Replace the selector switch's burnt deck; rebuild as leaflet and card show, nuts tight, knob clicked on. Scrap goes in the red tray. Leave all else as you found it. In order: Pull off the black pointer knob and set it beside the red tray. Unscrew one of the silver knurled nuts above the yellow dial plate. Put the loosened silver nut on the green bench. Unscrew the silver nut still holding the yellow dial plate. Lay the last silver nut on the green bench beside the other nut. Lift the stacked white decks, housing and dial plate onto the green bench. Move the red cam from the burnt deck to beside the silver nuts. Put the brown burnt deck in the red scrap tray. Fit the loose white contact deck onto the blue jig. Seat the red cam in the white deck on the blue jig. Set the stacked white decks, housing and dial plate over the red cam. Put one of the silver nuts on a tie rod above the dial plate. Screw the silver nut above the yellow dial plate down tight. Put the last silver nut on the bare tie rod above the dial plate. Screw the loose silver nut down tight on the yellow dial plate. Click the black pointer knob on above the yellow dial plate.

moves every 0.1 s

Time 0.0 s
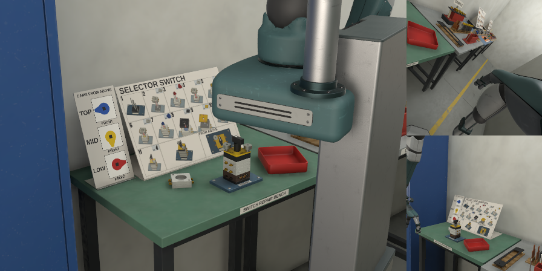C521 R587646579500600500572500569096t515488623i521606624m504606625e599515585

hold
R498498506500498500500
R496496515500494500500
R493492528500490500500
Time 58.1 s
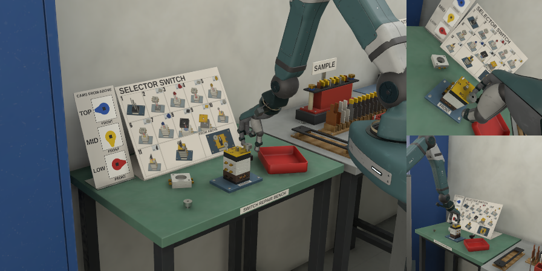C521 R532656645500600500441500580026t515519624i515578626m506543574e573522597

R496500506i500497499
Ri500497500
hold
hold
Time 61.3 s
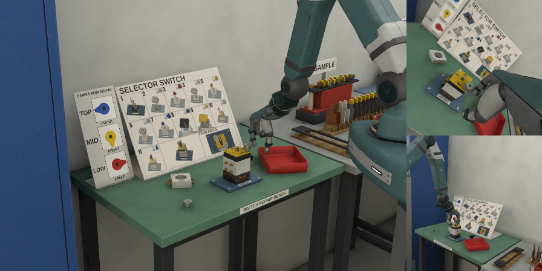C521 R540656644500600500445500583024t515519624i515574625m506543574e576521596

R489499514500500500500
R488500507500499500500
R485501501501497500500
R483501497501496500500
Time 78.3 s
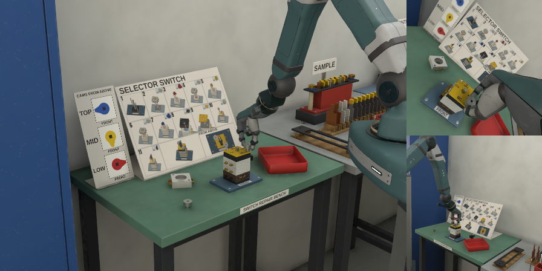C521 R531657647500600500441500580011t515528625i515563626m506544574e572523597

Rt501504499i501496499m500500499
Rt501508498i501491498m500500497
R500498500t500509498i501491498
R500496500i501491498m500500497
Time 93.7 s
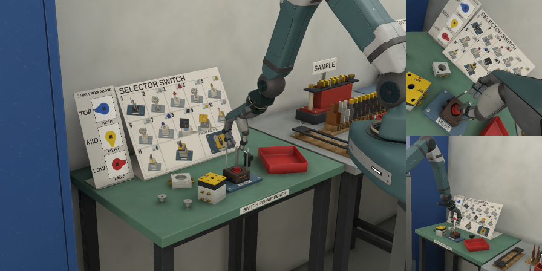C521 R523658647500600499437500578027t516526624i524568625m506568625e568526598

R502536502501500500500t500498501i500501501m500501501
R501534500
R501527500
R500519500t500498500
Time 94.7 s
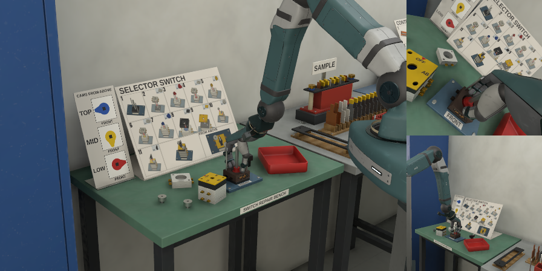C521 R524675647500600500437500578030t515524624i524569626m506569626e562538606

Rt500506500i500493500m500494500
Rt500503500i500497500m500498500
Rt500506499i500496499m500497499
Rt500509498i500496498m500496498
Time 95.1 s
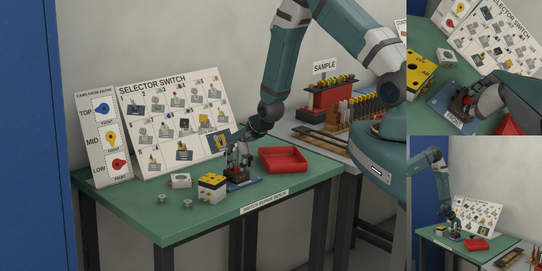C521 R524675647500600500437500578021t516529624i524564625m506565625e562538606

Ri500496499
R500497500
R500496500
Ri499498500m500499500
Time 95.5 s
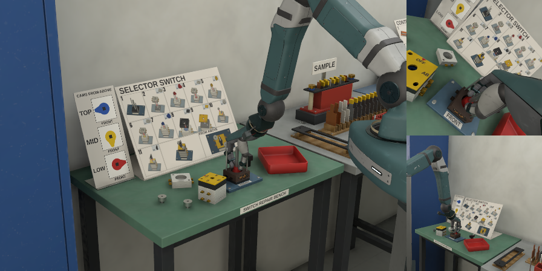C521 R524674647500600500437500578013t515533623i524562625m506562624e562538606

Rt500504499
R500500500m500499500
Rt500502500i500499500
Rt500499500i501501500m500501500
Rt500497500i501503500m500503500
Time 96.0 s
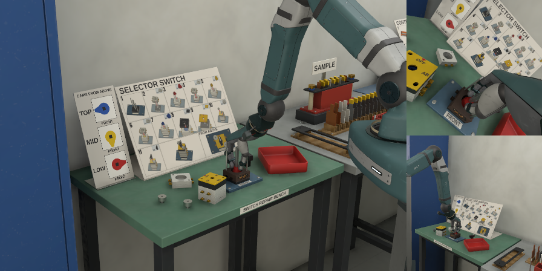C521 R524674647500600500437500578014t515533624i524562625m506562624e562538606

Rt500495500i500505500m500505500
hold
Rt500496501i500504500m500504501
Rt500496500m500503501
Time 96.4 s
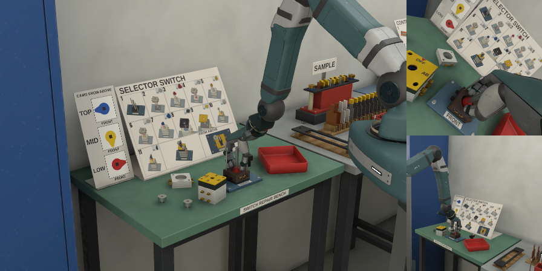C521 R524674647500600500437500578025t515528624i524567625m506567624e562538606

Rt500497500i500502500
Rt500498500
hold
Rm500501500
Rt500499500
hold
R500501500
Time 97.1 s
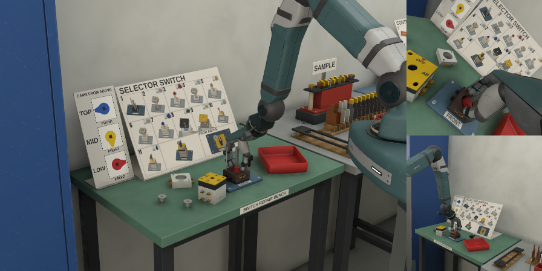C521 R524674647500600500437500578029t515524624i524569625m506569625e562538606

R499504500
hold
hold
hold
Rt501507500i500493500m500493500
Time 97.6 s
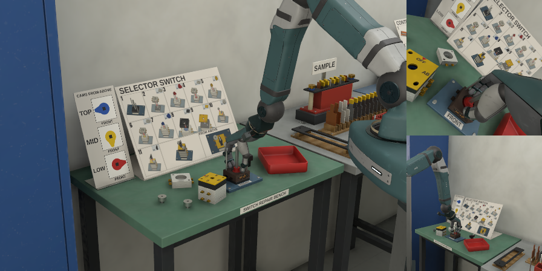C521 R524675647500600500437500578029t515524624i524569625m506569625e561539606

Rt501511500i500489500m500489500
Rt500511500i500490500m500490500
Rt500502500i500499500m500499500
Rt500505498i499499499m500499499
Rt501506498i499498499
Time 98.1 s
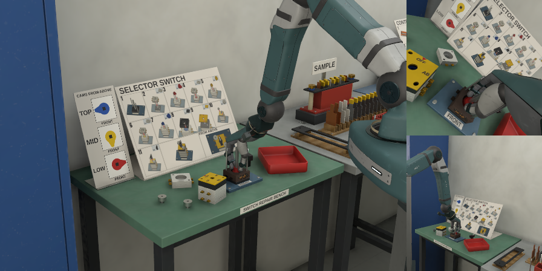C521 R524675647500600500437500578013t515532624i524561625m507561625e561538606

Ri499496499m500497499
R500498500
R500494500
R500490500t500506499i500497499
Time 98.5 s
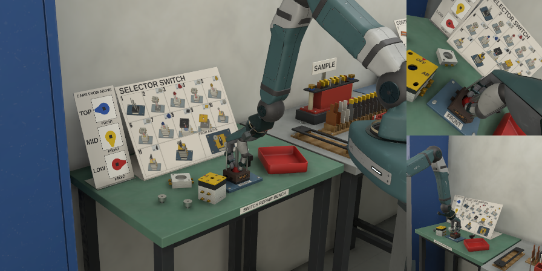C521 R524674647500600500437500578012t515533624i523560625m507560625e562538606

R500487500
R500485500m500497499
R500485500
R500486500
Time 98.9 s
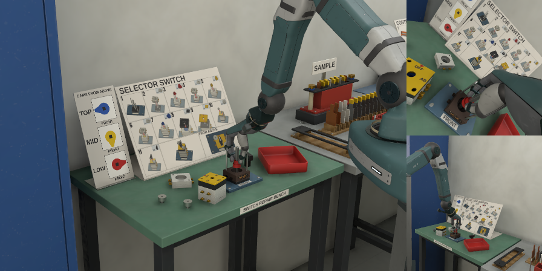C521 R524668647500600500437500578011t515533624i524560625m507560625e564533603

R500486500
R500486500
R500486500
R500486500
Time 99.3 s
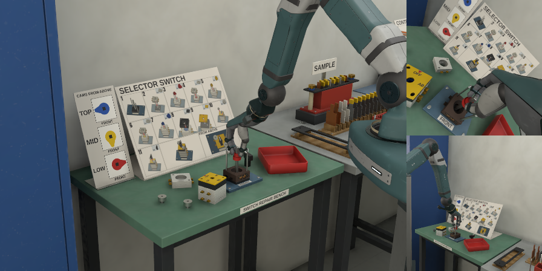C521 R524662647500600500437500578011t515533624i524560625m507560625e566529600

R500485501
R500485500
R500485500
R500486500
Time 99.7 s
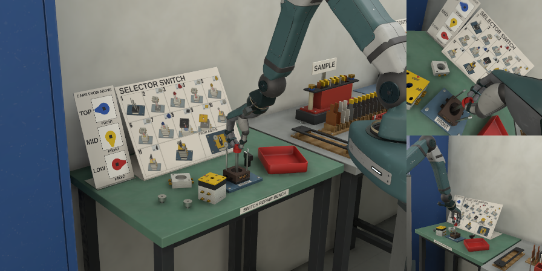C521 R524656647500600500437500578011t515533624i524560625m507560625e569524597

R500486500
R500487500
R500489500
R500494500
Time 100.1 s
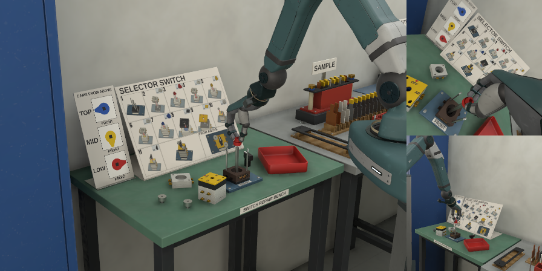C521 R524651647500600500437500578011t515533624i524560625m507560625e572521594

hold
Rt501507498i499496499
hold
R497500499
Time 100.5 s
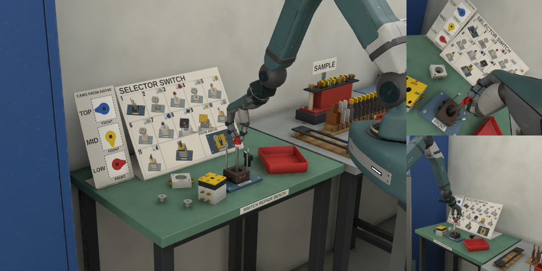C521 R524650647500600500437500578011t515533624i524560625m507560625e572521594

R490502494500498500500
R480505487500495500500
R469509480500492500500
R460511475500490500500
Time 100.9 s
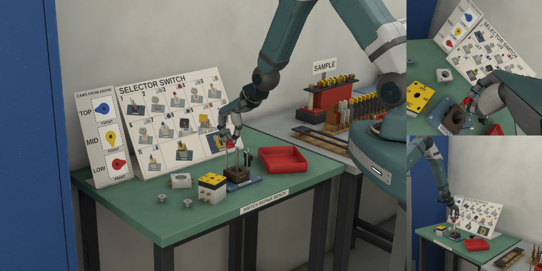C521 R516652643500600500432500573011t515533624i524560625m507560625e567522593

R455512471500489500500
R454512470500489500500
R453512469500489500500
R454515470500490500500
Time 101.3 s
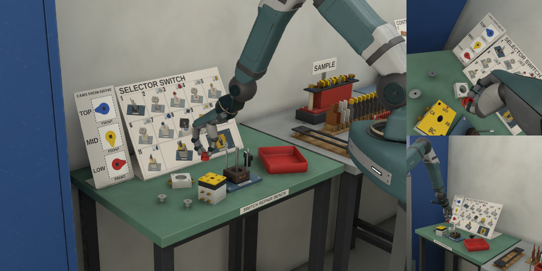C521 R497657631500600500421500561011t515533624i524560625m507560625e556528590

R458522472500491500500
R464531475500492501500
R475539482500495501500
R486540490500497500500
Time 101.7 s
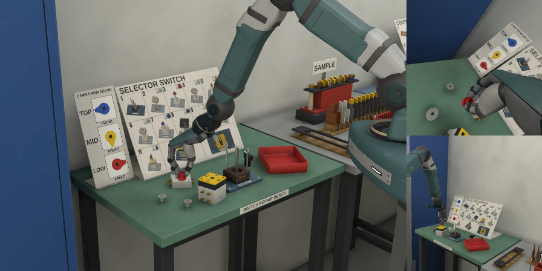C521 R482670622500600500414500552011t515533624i524560625m507560625e545540588

R494532495
R498523498500500501500
R500515499
R501510500t500504499i500498500
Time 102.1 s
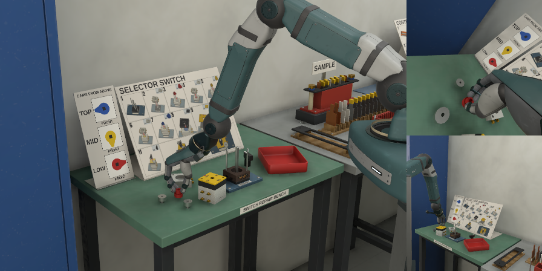C521 R480681620500600500414500551011t515533624i524560625m507560625e540549590

R500505500t500501500i500499500m500499500
Rt500498500i500501500m500502500
Rt500497500i500504500m500504500
Rt500494500i500508500m500507500
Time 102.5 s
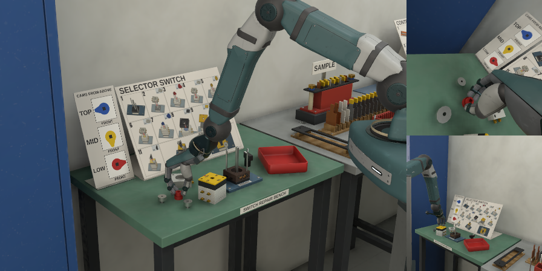C521 R480682620500600500414500551015t515531624i524561625m507562625e539550590

Rt500493500i500508500m500508500
Rm500505500
hold
hold
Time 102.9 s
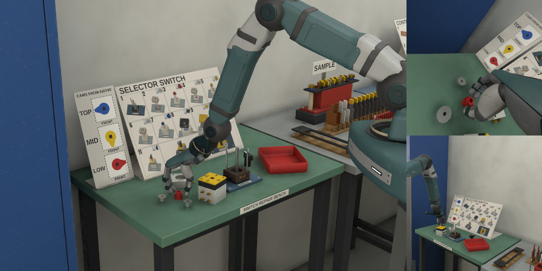C521 R480682620500600500414500551029t515525624i524569625m507569625e539550590

hold
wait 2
R500491500t500492500i500508500m500509500
R500480500t500480500i500520500m500520500
R500466500
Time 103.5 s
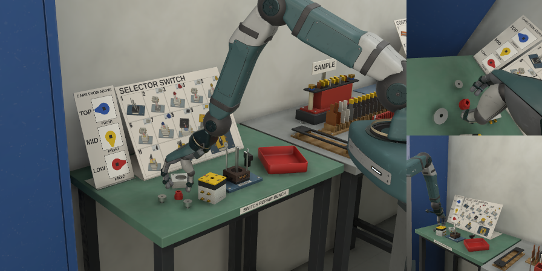C521 R480677620500600500414500551055t515512625i524583626m507583625e541547589

R501457501
R504451503500501500500t500495500
R509453506500502500500
R522466514500505499500
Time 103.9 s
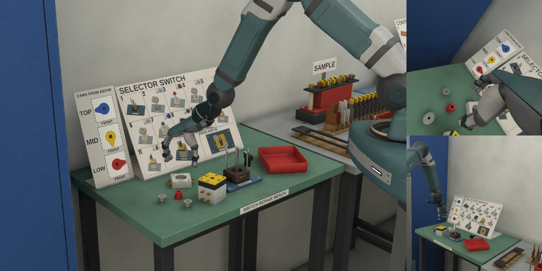C521 R483657622499600500415499553070t515504624i524589625m507589625e549532585

R534482522499508499500
R540499527500509500500
R542509529500510500500
R543514529500510499500
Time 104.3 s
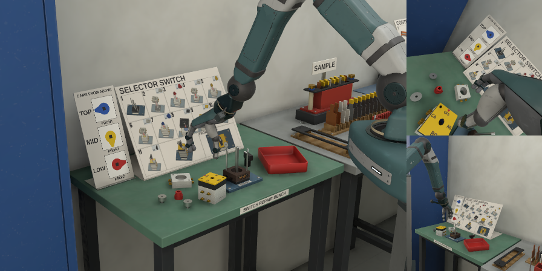C521 R500657633500600499423500564070t515504624i524589625m507589625e557527589

R544515529500511499500
R544516529500511500500
R543517529500511500500
R537520525500509500500
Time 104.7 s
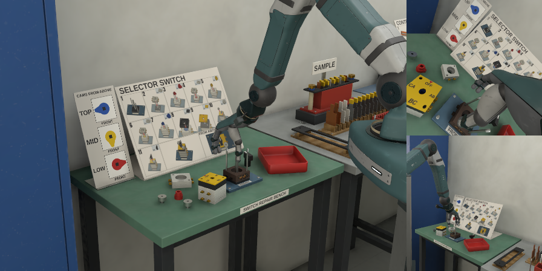C521 R518664644500600499434500575070t515504624i524589625m507589625e562530598

R529524519500507500500
R517528511500504500500
R507530505
R502525502
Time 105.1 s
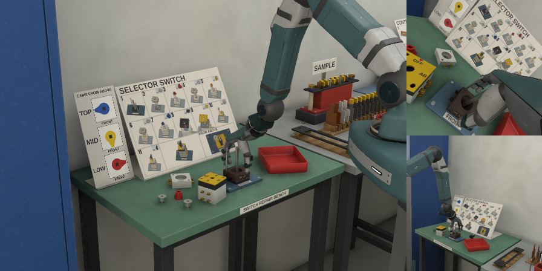C521 R524676648500600499438501579070t515504624i524589625m507589625e562538606

R501517501
R500508500
hold
R500500500
hold
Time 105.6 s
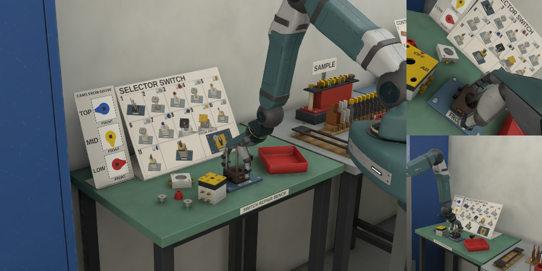C521 R524679648500600499438500579070t515504624i524589625m507589625e560542608

R500500500500500500500t500506500i500494500m500494501
Rt500501500i500499500m500499500
R500499500t500506500i500498500m500497500
Ri500496500m500495500
